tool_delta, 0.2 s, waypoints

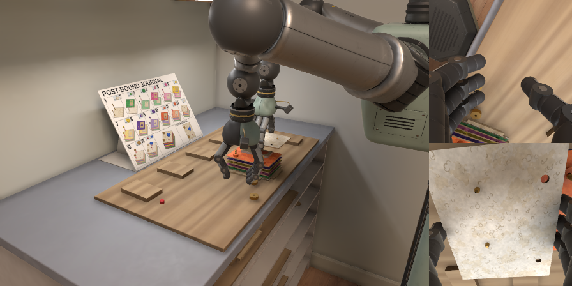R 171 397 1054, 1 100 1, -54 1 -84, 115, tips 0 -68 145, 23 64 147, 0 65 147, -23 65 147. L 68 382 752, 0 100 0, -100 0 7, 39, tips 0 32 145, 23 -25 147, 0 -25 147, -23 -25 147. Base. Camera 1373, 0 37 93, 100 -1 0

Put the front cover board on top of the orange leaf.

R501503501500500500485t500506502i500496501m500497501r500497501 L501500500500500500497t500498500i500500499m500500499r500501500 B500500500
